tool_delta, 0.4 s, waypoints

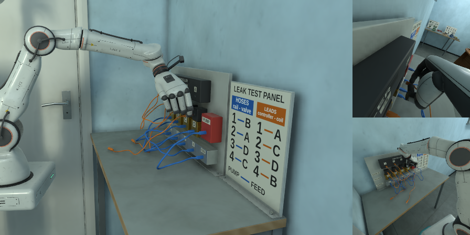R 46 248 1165, 31 95 11, 35 -1 -94, 0, tips 24 53 155, 26 76 158, 10 64 89, -14 61 79, -32 60 72. Base. Camera 436, 0 21 98, 100 -2 0

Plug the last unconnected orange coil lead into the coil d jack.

R509501503500500501501t502514493i502487493m500500500r500499500l500500500 B500500500
